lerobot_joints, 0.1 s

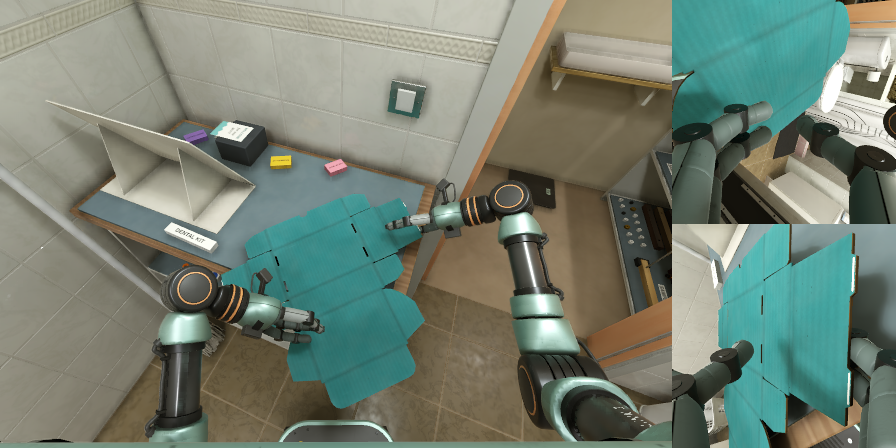R joints 19 16 86 70 -89 74, 556 -149 96, 18 82 -55, 46 -57 -69, 51, tips 0 -34 145, 12 35 147, -12 33 147. L joints -13 -5 127 48 -110 104, 320 48 79, -5 -75 -66, -4 -66 75, 20, tips 0 19 146, 12 -18 147, -12 -17 147. Torso joints 742. Base. Head 0 52. Camera 128 -1 657, 61 0 -79, 0 -100 0
{"right_j1.pos": 19.3, "right_j2.pos": 15.8, "right_j3.pos": 85.9, "right_j4.pos": 70.3, "right_j5.pos": -89.3, "right_j6.pos": 74.3, "right_grip.pos": 40, "right_thumb_x.pos": 0.0, "right_thumb_y.pos": -34.0, "right_thumb_z.pos": 145.5, "right_index_x.pos": 11.5, "right_index_y.pos": 34.9, "right_index_z.pos": 146.6, "right_middle_x.pos": -11.5, "right_middle_y.pos": 32.8, "right_middle_z.pos": 146.6, "left_j1.pos": -12.7, "left_j2.pos": -4.9, "left_j3.pos": 126.8, "left_j4.pos": 47.6, "left_j5.pos": -110.2, "left_j6.pos": 104.4, "left_grip.pos": 16, "left_thumb_x.pos": 0.0, "left_thumb_y.pos": 19.1, "left_thumb_z.pos": 145.7, "left_index_x.pos": 11.5, "left_index_y.pos": -17.6, "left_index_z.pos": 146.5, "left_middle_x.pos": -11.5, "left_middle_y.pos": -17.5, "left_middle_z.pos": 146.7, "t1.pos": 742.1, "forward.pos": 0.0, "left.pos": 0.0, "turn_left.pos": 0.0, "pan.pos": -0.1, "tilt.pos": 52.0}

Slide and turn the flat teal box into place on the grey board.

{"right_j1.pos": 26.1, "right_j2.pos": 10.2, "right_j3.pos": 81.1, "right_j4.pos": 61.6, "right_j5.pos": -94.8, "right_j6.pos": 68.4, "right_grip.pos": 40, "right_thumb_x.pos": 0.0, "right_thumb_y.pos": -33.6, "right_thumb_z.pos": 145.8, "right_index_x.pos": 11.5, "right_index_y.pos": 34.9, "right_index_z.pos": 146.7, "right_middle_x.pos": -11.5, "right_middle_y.pos": 33.6, "right_middle_z.pos": 146.6, "left_j1.pos": -12.8, "left_j2.pos": -5.4, "left_j3.pos": 126.7, "left_j4.pos": 47.1, "left_j5.pos": -110.3, "left_j6.pos": 104.0, "left_grip.pos": 16, "left_thumb_x.pos": 0.0, "left_thumb_y.pos": 19.4, "left_thumb_z.pos": 145.8, "left_index_x.pos": 11.5, "left_index_y.pos": -18.0, "left_index_z.pos": 146.6, "left_middle_x.pos": -11.5, "left_middle_y.pos": -18.2, "left_middle_z.pos": 146.7, "t1.pos": 742.2, "forward.pos": 0.0, "left.pos": 0.1, "turn_left.pos": 0.0, "pan.pos": -0.1, "tilt.pos": 52.0}
